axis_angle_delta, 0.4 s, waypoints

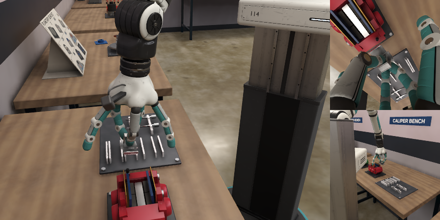R 673 -104 150, 10 -10 -99, -62 -79 1, 11, tips 0 -13 146, 89 -29 145, 7 12 146, -7 12 145, -89 -29 145. Base. Camera 1065 306 499, -70 -55 -45, -61 79 -1

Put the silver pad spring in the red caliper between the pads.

position: 4.8 7.2 -0.6; rotation: -0.31 -0.54 -0.78 4.0; gripper: 0.0; thumb: 0.0 2.6 -1.9; index: 0.0 0.0 0.0; middle: -0.8 -2.3 -1.6; ring: 0.8 -2.1 -1.4; little: -0.1 0.0 0.0
base: 0.0 0.0 0.0
